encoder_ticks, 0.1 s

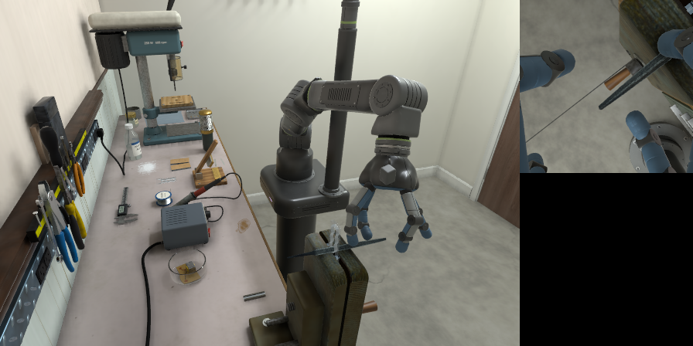R joints -66 50 58 40 121 -82 3, 122 701 230, 22 40 -89, 15 -92 -37, 66, tips 0 -44 146, 63 0 147, 0 38 145, -108 0 135. Camera 458 1108 628, -23 -85 -48, -96 27 -1
1302,2621,2707,2505,3428,1119,2083,66,0,-44,146,63,0,147,0,38,145,-108,0,135

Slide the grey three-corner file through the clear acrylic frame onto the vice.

1271,2600,2711,2460,3428,1071,2074,68,0,-46,147,63,0,147,0,37,146,-108,0,135
